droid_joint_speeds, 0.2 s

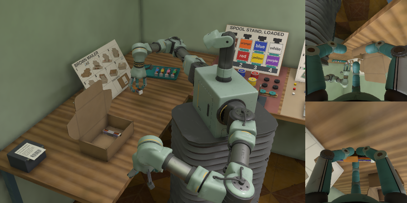R joints 100 93 -88 128 -130 122 90, 311 -461 908, 7 -6 -100, 11 99 -5, 16, tips 0 -13 144, 9 3 144, -22 11 146. L joints 91 64 -77 110 -88 92 48, 436 221 971, -1 -57 -82, 87 40 -29, 45, tips 0 31 133, 27 -15 132, -26 -15 133. Torso joints 266. Base. Camera 607 1079 1817, -20 -82 -54, -97 25 -1

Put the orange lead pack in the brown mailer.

[-0.13, -0.77, 0.10, 0.12, 0.15, -0.13, 0.35, 0.99, -0.003, -0.005, 0.003, 0.000, 0.000, 0.000, 0.005, 0.001, -0.003, 0.00, 0.00, 0.00, 0.00, 0.00, 0.00, 0.00, 0.68, 0.000, 0.000, 0.000, 0.000, 0.000, 0.000, 0.000, 0.000, 0.000, 0.000, 0.000, 0.000, 0.00]
